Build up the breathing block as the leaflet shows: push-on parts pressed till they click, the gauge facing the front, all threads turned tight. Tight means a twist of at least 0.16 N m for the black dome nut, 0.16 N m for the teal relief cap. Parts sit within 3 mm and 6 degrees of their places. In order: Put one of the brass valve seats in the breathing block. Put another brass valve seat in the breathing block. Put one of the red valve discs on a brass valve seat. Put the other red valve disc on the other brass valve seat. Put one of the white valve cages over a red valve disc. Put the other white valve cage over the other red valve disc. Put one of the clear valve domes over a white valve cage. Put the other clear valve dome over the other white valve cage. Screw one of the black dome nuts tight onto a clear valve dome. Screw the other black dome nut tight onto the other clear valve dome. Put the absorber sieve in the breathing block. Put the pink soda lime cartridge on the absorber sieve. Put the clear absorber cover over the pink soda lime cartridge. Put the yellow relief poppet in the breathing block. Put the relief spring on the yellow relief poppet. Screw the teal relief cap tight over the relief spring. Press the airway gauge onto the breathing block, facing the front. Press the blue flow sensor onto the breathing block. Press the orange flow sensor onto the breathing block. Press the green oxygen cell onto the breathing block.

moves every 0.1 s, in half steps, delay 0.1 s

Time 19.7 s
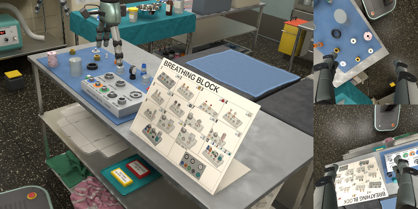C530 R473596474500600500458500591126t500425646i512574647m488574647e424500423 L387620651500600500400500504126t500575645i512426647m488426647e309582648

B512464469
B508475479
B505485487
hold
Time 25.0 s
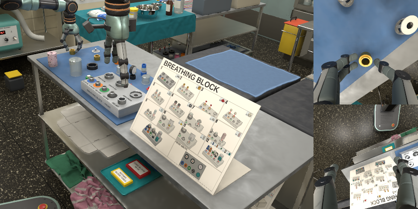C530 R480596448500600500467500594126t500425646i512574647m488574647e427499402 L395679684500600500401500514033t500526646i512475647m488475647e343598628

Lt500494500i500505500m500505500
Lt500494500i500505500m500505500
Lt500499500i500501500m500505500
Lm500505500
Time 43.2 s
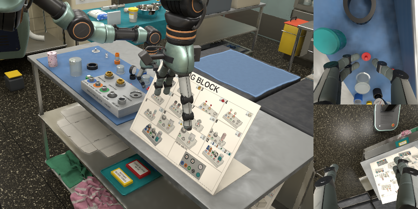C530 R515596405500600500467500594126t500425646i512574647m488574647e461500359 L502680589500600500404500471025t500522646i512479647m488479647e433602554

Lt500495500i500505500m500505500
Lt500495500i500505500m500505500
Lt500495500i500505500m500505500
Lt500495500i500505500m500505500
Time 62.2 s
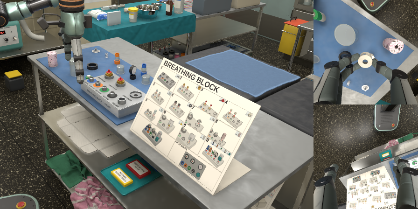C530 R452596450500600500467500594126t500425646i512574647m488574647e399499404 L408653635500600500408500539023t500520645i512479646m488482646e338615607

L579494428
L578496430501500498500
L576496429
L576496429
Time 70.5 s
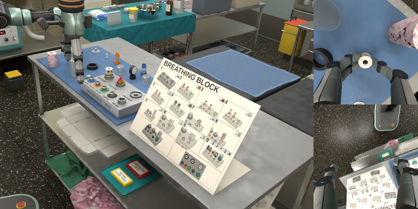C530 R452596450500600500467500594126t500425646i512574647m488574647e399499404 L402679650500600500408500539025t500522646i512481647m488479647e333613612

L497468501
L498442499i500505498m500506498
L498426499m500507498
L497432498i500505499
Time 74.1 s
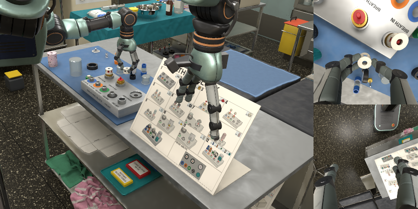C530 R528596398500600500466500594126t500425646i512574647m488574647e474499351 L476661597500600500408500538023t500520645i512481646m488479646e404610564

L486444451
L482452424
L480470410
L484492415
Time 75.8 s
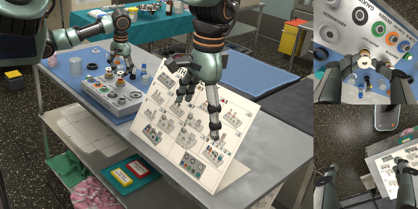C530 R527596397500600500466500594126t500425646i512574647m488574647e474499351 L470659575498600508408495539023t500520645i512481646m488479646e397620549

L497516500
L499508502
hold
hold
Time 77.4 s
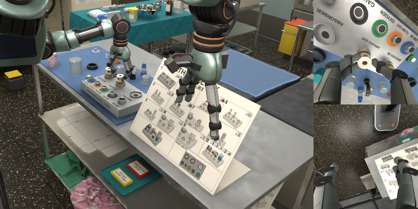C530 R527596398500600500466500594126t500425646i512574647m488574647e474499351 L470662575498600508408495539026t500522645i512480646m488478647e397620549

Lt500507500i500492500m500492500
Lt500513500i500486500m500487500
Lt500512500
hold
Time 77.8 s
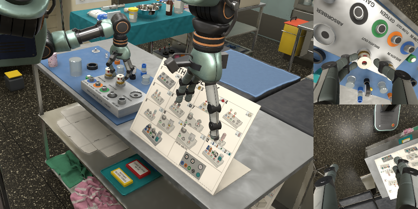C530 R527596398500600500466500594126t500425646i512574647m488574647e474499351 L470662575498600508408495539046t500532645i512470646m488468647e396620549

hold
Lm500499500
hold
L500484503497498498500
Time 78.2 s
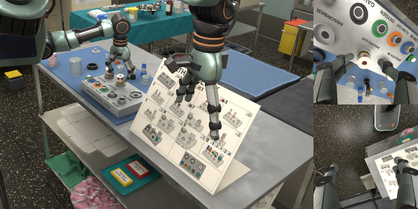C530 R527596398500600500466500594126t500425646i512574647m488574647e474499351 L470662575498600508408495539056t500537645i512465646m488464646e396620549

L506460509488496496500
L522454528486492495500
L545472554491484496500
L563492571497476498500
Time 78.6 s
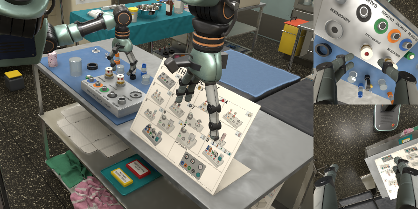C530 R527596398500600500466500594126t500425646i512574647m488574647e474499351 L475655581500600500406500533056t500537645i512465646m488464646e401615557

L571502577500472500500
L569510576500472500500
L566520573501472498500
L560534567503474500500
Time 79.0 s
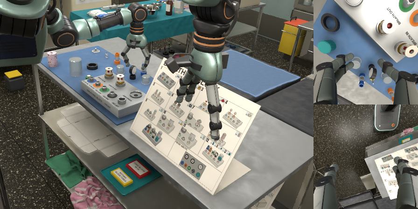C530 R528596398500600500466500594126t500425646i512574647m488574647e474500351 L490658597500600499401500512056t500537645i512465646m488464646e420608560

L546548552503478500500
L532554537501482498500
L516550519501488498500
L504536505503494500500
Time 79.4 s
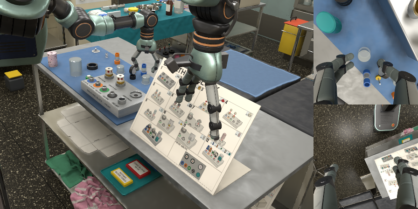C530 R527596398500600500466500594126t500425646i512574647m488574647e474500351 L498669606500600499400500499056t500537645i512465646m488464646e433601561

L498516499
hold
hold
hold
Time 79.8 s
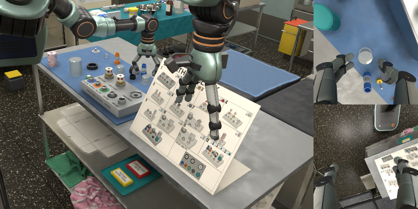C530 R527596398500600500466500594126t500425646i512574647m488574647e474500351 L498671606500600500400500498056t500537645i512465646m488464646e434601560

L497514500t500495500i500505500m500505500
L498528499
L498530499t500495500m500505500
L498520499t500495500i500504500m500505500
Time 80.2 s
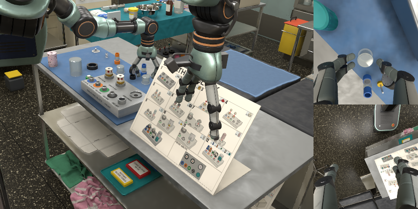C530 R527596398500600500466500594126t500425646i512574647m488574647e474500351 L498676606500600500400500498047t500533645i512469646m488468647e435600560

L497510500t500495500i500504500m500505500
Lt500495500i500504500m500505500
Lt500495500i500504500m500505500
Lt500495500i500504500m500505500
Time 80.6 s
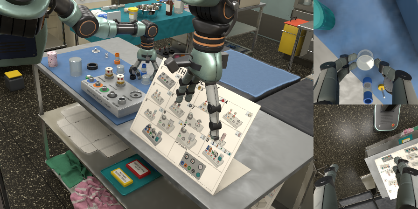C530 R527596398500600500466500594126t500425646i512574647m488574647e474500351 L498677606500600500400500498038t500528645i512472646m488473647e436600560

Lt500495500i500504500m500505500
Lt500499500i500504500m500505500
Lt500497499i500502500m500502499
Lt500492497i500505499m500505498
L497492498t500486495i500508497m500508497
L495466497498500499500i500509497m500509497
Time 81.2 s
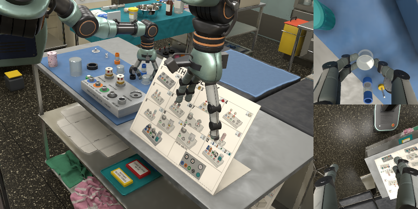C530 R527596398500600500466500594126t500425646i512574647m488574647e474500351 L498677606500600500400500498031t500524645i512475647m488477646e436600559

L492436494t500487496m500510497
L482416485i500509498
L471410472
L456416455
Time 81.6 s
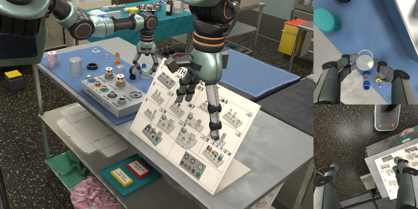C530 R527596398500600500466500594126t500425646i512574647m488574647e474500351 L496664604501600500400501498030t500523645i512476646m488477646e427605561

L442430437
L431450424
L427466419
L424480420
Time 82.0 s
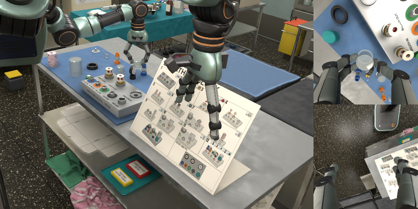C530 R527596398500600500466500594126t500425646i512574647m488574647e474500351 L486651592501600500400501498030t500523645i512475646m488477646e414610560

L428492422
L445510442
L468526465
L486522485
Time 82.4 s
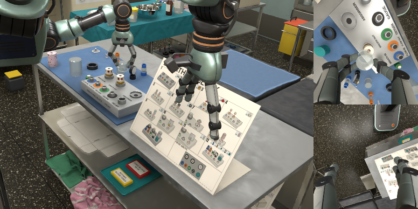C530 R527596398500600500466500594126t500425646i512574647m488574647e474499351 L471650576501600500400501498030t500523645i512475646m488477646e396615557

L496510495
hold
hold
L496502502501500498500
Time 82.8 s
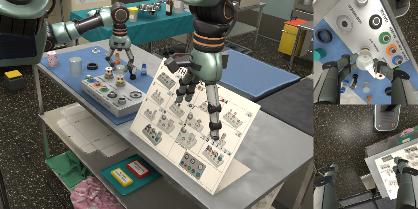C530 R527596398500600500466500594126t500425646i512574647m488574647e474499351 L471653575500600500400500498030t500523645i512475646m488477646e396616557

L496506502502500497500
L497510500
L499514502
L499520502
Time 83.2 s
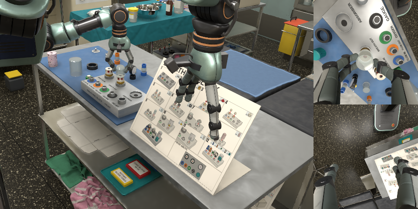C530 R527596398500600500466500594126t500425646i512574647m488574647e474499351 L470655575502600501400502498030t500523645i512475646m488477646e395616556

L498524499
L498528499
L497526500
L497518500501500498500
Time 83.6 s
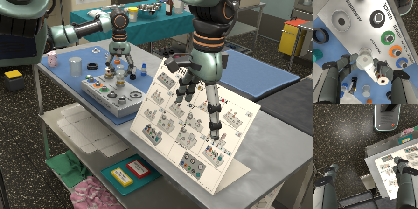C530 R527596398500600500466500594126t500425646i512574647m488574647e474499351 L471660575502600501400502498030t500523645i512475646m488477646e394617554

L497508500
L498502499
hold
Lt500488497i500510497
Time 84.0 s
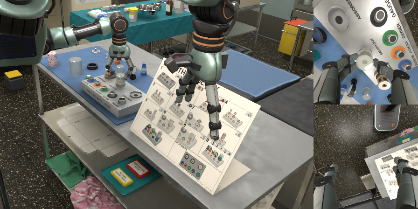C530 R527596398500600500466500594126t500425646i512574647m488574647e474499351 L471662575502600501400502498030t500523645i512475646m488477646e394618553

hold
Lt500491497i500508498m500507498
Lt500497499i500502500m500502500
Lt500501500i500499500m500499500
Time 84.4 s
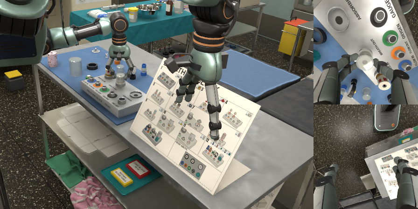C530 R527596398500600500466500594126t500425646i512574647m488574647e474499351 L471662575502600501400502498030t500524645i512476646m488477646e394618553

Lt500502500i500498500m500498500
Lt500503500i500497500m500497500
Lt500504500i500496500m500496500
Lt500511500i500490500m500490500
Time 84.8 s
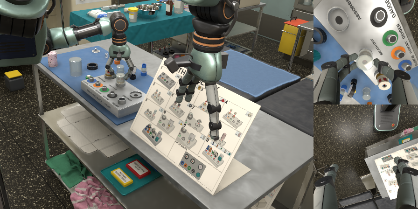C530 R527596398500600500466500594126t500425646i512574647m488574647e474499351 L471662575502600501400502498036t500527645i512473646m488474646e394618553

Li500492500
Lm500493500
hold
L497494500
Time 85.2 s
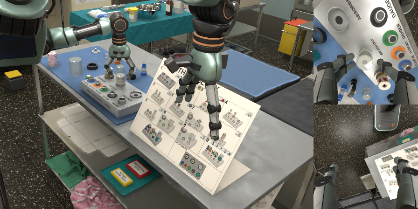C530 R527596398500600500466500594126t500425646i512574647m488574647e474499351 L471662575502600501400502498054t500536645i512465646m488465647e394618553

L498468503499500502500i500499500
L498444513498500503500
L494450550
L489472588
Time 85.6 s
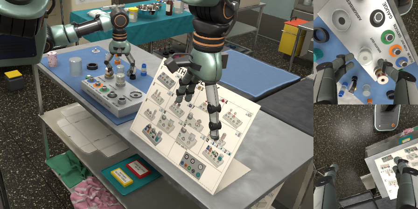C530 R527596397500600500466500594126t500425646i512574647m488574647e474499351 L470655577501600500400501498055t500537645i512464646m488464647e395614559

L487492608
L489502610
L488508611
L487512608
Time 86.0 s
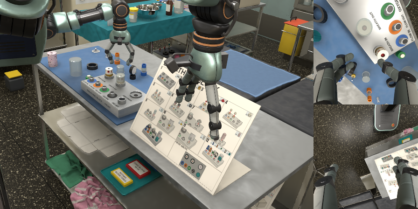C530 R527596398500600500466500594126t500425646i512574647m488574647e474500351 L468654600500600500400500498055t500537645i512464646m488464647e395604571

L488518604
L490528601
L490544591
L492558570
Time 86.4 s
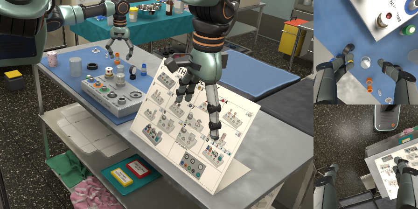C530 R527596398500600500466500594126t500425646i512574647m488574647e474500351 L466659622501600499400501498055t500537645i512464646m488464647e403600575

L495558543
L498546516
L498526503
hold
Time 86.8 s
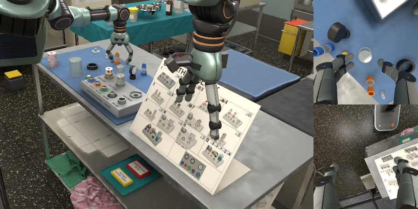C530 R527596398500600500466500594126t500425646i512574647m488574647e474500351 L466670631501600499400501498055t500537645i512464646m488464647e410599575

hold
hold
L501516498t500496500i500504500m500504500
L502530497500500503500t500495500i500505500m500505500
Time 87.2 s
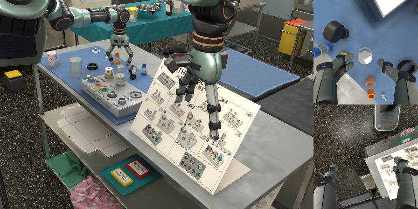C530 R527596398500600500466500594126t500425646i512574647m488574647e474500351 L466671631501600500400501498055t500537645i512464646m488464647e411599574

L502530497m500505500
L500520497t500495500i500505500m500505500
L498510499t500495500i500505500m500505500
Lt500495500i500505500m500505500
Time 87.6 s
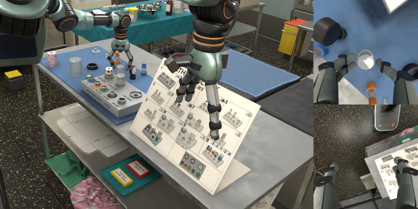C530 R527596398500600500466500594126t500425646i512574647m488574647e474500351 L466677630499600500400499498044t500531645i512470646m488470647e414599573

Lt500495500i500505500m500505500
Lt500495500i500505500m500505500
Lt500495500i500505500m500505500
Lt500501500i500499500m500505500
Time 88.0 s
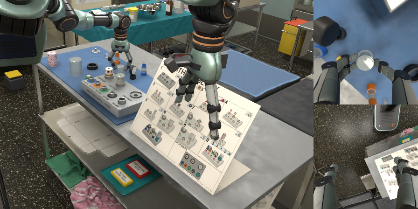C530 R527596398500600500466500594126t500425646i512574647m488574647e474500351 L466677630499600500400499498033t500526646i512475647m488476647e415599573

Lt500497499i500502499m500502499
Lt500491497i500506498m500505498
L497494498t500489497i500507498m500505498
L497468498t500492498i500505499
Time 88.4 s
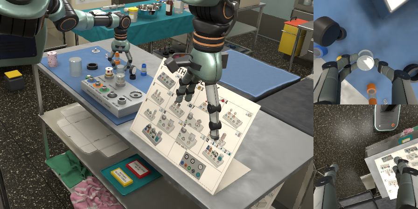C530 R527596398500600500466500594126t500425646i512574647m488574647e474500351 L466677630499600500400499498032t500525645i512476646m488477646e414600573

L495436494500500497500t500492498i500506499m500507499
L492412480m500507498
L486404461t500490497i500508498m500508498
L482412439t500489497i500509498m500509498
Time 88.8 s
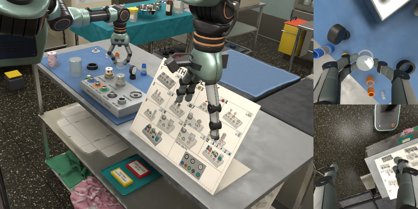C530 R527596398500600500466500594126t500425646i512574647m488574647e474500351 L465664628501600500400501498031t500524645i512476646m488477647e403599576

L478430421t500488496i500510497m500510497
L473450406
L472466397
L470482396t500488496
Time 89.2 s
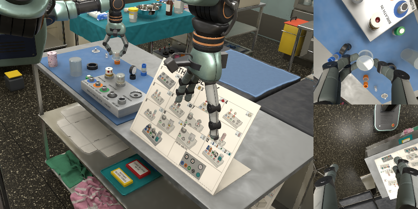C530 R527596398500600500466500594126t500425646i512574647m488574647e474499351 L461650610500600501400500499030t500524645i512476646m488477646e386596578

L475494407
L482512431
L489524463
L496520485
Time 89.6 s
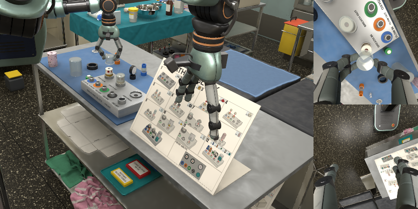C530 R527596398500600500466500594126t500425646i512574647m488574647e474499351 L456651593500600500400500498030t500524645i512476646m488477646e378597576

hold
hold
hold
L498500499
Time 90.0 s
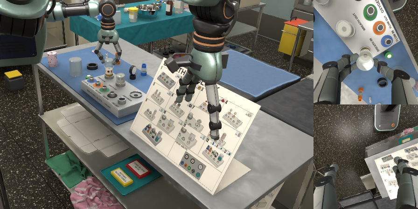C530 R527596398500600500466500594126t500425646i512574647m488574647e474499351 L456653593500600500400500498030t500524645i512476646m488477646e378597575

L498504499501500498500
L498508499
L498512499
L498520499
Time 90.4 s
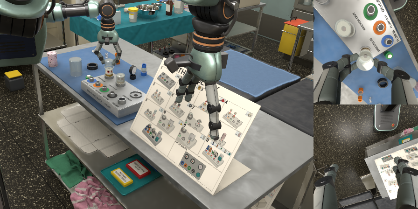C530 R527596398500600500466500594126t500425646i512574647m488574647e474499351 L456654592501600500400501498030t500524645i512476646m488477646e378599574

L498526499
L497528500
L498526499
L498518499503500500500
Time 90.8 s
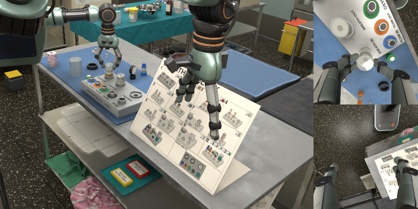C530 R527596398500600500466500594126t500425646i512574647m488574647e474499351 L456660593501600500400501498030t500524645i512476646m488477646e379602571

L498508499
hold
hold
hold
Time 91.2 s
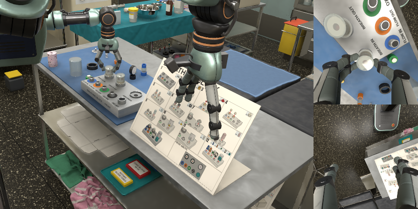C530 R527596398500600500466500594126t500425646i512574647m488574647e474499351 L456662593501600501400501498030t500524645i512476646m488477646e379603570

Lt500494498i500505499m500505499
Lt500501500i500501500m500501500
Lt500501500i500498500m500498500
Lt500502500i500497500m500497500
Lt500503500i500496500m500496500
Lt500508500i500492500m500491500
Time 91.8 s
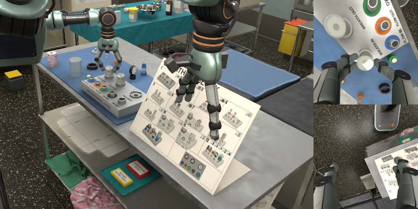C530 R527596398500600500466500594126t500425646i512574647m488574647e474499351 L456662593501600501400501498036t500527645i512473646m488474647e379603570

Lt500515500i500484500m500484500
Lt500517500i500484500m500483500
Lt500512500
hold
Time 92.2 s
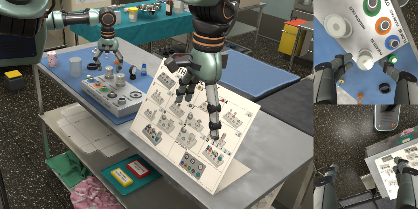C530 R527596398500600500466500594126t500425646i512574647m488574647e474499351 L456662593501600501400501498069t500544645i512458647m488458647e379603570

hold
hold
L496482502499498502500
L494452505499492502500
L482444529499476502500
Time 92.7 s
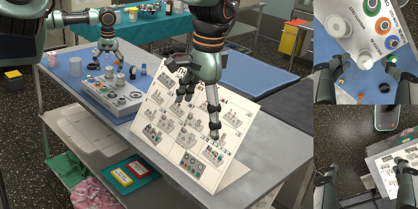C530 R527596398500600500466500594126t500425646i512574647m488574647e474499351 L456660593500600501400500497073t500546645i512456646m488455647e379600573

L461464563499452502500
L445488589498434499500
L441500598500422497500
L441508601501416498500
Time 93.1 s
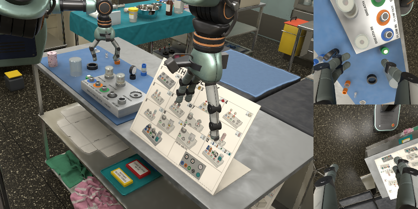C530 R527596398500600500466500594126t500425646i512574647m488574647e474499351 L448653607500600500408500460073t500546645i512456646m488455647e372582584

L444514597500412500500
L443524595500410500500
L447536590500414500500
L451552580501418498500
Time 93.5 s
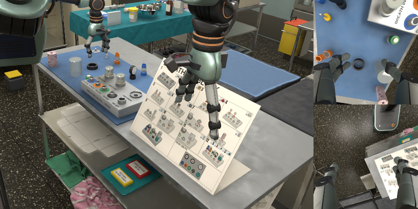C530 R527596398500600500466500594126t500425646i512574647m488574647e474499351 L437658628500600500450500413073t500546645i512456646m488455647e373579585

L460568564503426500500
L473574542502442501500
L487564518502462501500
L498542503502480501500
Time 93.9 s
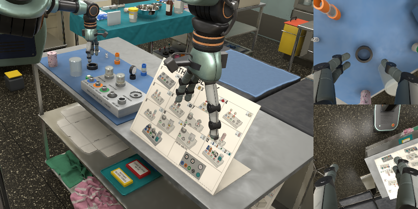C530 R527596398500600500466500594126t500425646i512574647m488574647e474499351 L429672640501600499497499400073t500546645i512456646m488455647e381590581

L500518497
hold
hold
hold
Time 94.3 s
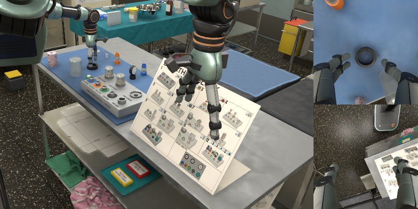C530 R527596398500600500466500594126t500425646i512574647m488574647e474499351 L429676640500600500503500400073t500546645i512456646m488455647e383592580

hold
hold
L502498497
hold
